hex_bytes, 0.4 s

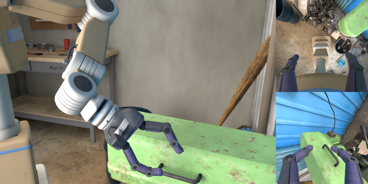R 56 309 473, 78 62 -6, -62 78 -2, 50, tips 0 -33 146, 0 33 147. L -221 61 904, 0 100 0, 42 0 -91, 126, tips 0 75 146, 0 -74 147. Camera 1366, 0 32 95, 100 2 0

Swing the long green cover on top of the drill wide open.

7C788B8808665935589AC8008008008008008007FF801800800800800000800800800800800800
